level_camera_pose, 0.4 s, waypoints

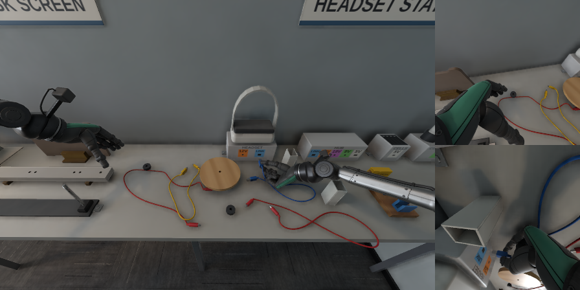R 180 481 426, -77 7 63, 2 100 -10, 1, tips 15 34 125, 16 57 126, 6 44 67, -10 42 60, -22 41 55. L -319 345 355, 49 87 -12, 18 -23 -96, 96, tips 15 12 123, 21 -106 124, 4 -106 125, -13 -107 122, -28 -104 102. Base. Head 0 35. Camera 522, 0 66 75, 100 0 0
R545620357423507563502600490001t500500500i500500500m500500500r500500500l500500500 L420586339549587488518477404096t500500500i500500500m500500500r500500500l500500500 B500500500 E500500

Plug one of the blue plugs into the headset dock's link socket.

R545620359424503564497600492000t501507498i501494498r500500499l501500500
